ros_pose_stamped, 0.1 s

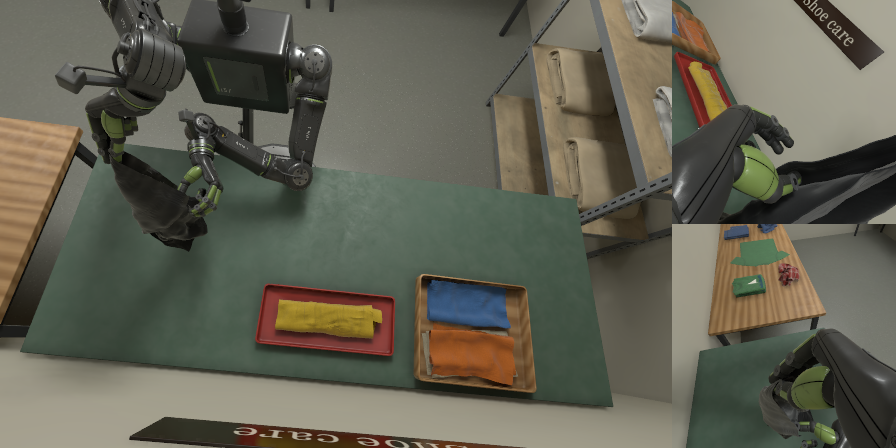R 509 -95 467, 57 -15 -81, -46 -87 -17, 0, tips 15 43 124, 25 50 125, 6 48 126, -10 43 56, -22 42 51. L 519 -28 276, 93 -38 -4, -38 -93 1, 30, tips 15 -25 124, 24 -69 125, 6 -69 125, -10 -40 66, -21 -39 60. Base. Camera 782 296 1005, -34 4 -94, -10 99 8
right_pose: {position: {x: 0.5090, y: -0.0951, z: 0.4672}, orientation: {x: -0.916, y: 0.254, z: -0.310, w: 0.005}}
right_gripper: {position: 0.0000}
right_thumb: {thumb_x: 0.0151, thumb_y: 0.0430, thumb_z: 0.1245}
right_index: {index_x: 0.0245, index_y: 0.0498, index_z: 0.1255}
right_middle: {middle_x: 0.0061, middle_y: 0.0481, middle_z: 0.1259}
right_ring: {ring_x: -0.0096, ring_y: 0.0428, ring_z: 0.0558}
right_little: {little_x: -0.0217, little_y: 0.0416, little_z: 0.0507}
left_pose: {position: {x: 0.5190, y: -0.0284, z: 0.2765}, orientation: {x: 0.709, y: -0.136, z: 0.678, w: 0.135}}
left_gripper: {position: 0.0296}
left_thumb: {thumb_x: 0.0152, thumb_y: -0.0246, thumb_z: 0.1245}
left_index: {index_x: 0.0240, index_y: -0.0692, index_z: 0.1255}
left_middle: {middle_x: 0.0058, middle_y: -0.0692, middle_z: 0.1250}
left_ring: {ring_x: -0.0098, ring_y: -0.0401, ring_z: 0.0660}
left_little: {little_x: -0.0211, little_y: -0.0393, little_z: 0.0598}
base: {forward: 0.0000, left: 0.0000, turn_left: 0.000}

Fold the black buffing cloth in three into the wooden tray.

right_pose: {position: {x: 0.5090, y: -0.0950, z: 0.4673}, orientation: {x: -0.916, y: 0.255, z: -0.310, w: 0.005}}
right_thumb: {thumb_x: 0.0204, thumb_y: 0.0832, thumb_z: 0.1003}
right_index: {index_x: 0.0174, index_y: 0.0302, index_z: 0.1154}
right_middle: {middle_x: 0.0033, middle_y: 0.0282, middle_z: 0.1122}
right_ring: {ring_x: -0.0097, ring_y: 0.0431, ring_z: 0.0557}
right_little: {little_x: -0.0211, little_y: 0.0408, little_z: 0.0513}
left_pose: {position: {x: 0.5189, y: -0.0285, z: 0.2765}, orientation: {x: 0.709, y: -0.136, z: 0.678, w: 0.135}}
left_gripper: {position: 0.0202}
left_thumb: {thumb_x: 0.0151, thumb_y: -0.0298, thumb_z: 0.1244}
left_index: {index_x: 0.0239, index_y: -0.0651, index_z: 0.1255}
left_middle: {middle_x: 0.0058, middle_y: -0.0657, middle_z: 0.1257}
left_little: {little_x: -0.0206, little_y: -0.0393, little_z: 0.0595}
base: {forward: 0.0001, left: 0.0000, turn_left: 0.000}
